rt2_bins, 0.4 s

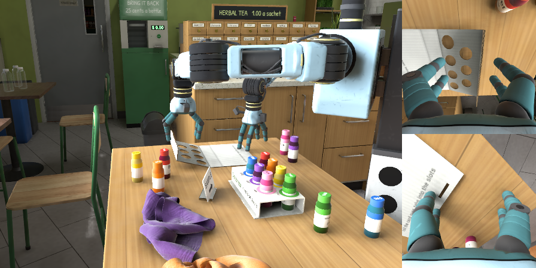R 362 -101 18, -1 -5 -100, -20 -98 5, 112, tips 19 -66 132, 19 66 131, -19 66 131, -19 -66 131. L 509 174 97, 0 0 -100, 77 64 0, 82, tips 19 50 129, 19 -48 128, -19 -48 128, -19 48 128. Base. Camera -74 1094 436, 47 -83 -29, -87 -49 0

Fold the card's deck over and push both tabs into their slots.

0 128 128 128 128 128 128 0 128 128 127 128 128 128 128 128 128 128 128 128 128 128 128 128 128 128 1 128 132 128 128 124 128 128 125 128 128 131 128 128 128 128
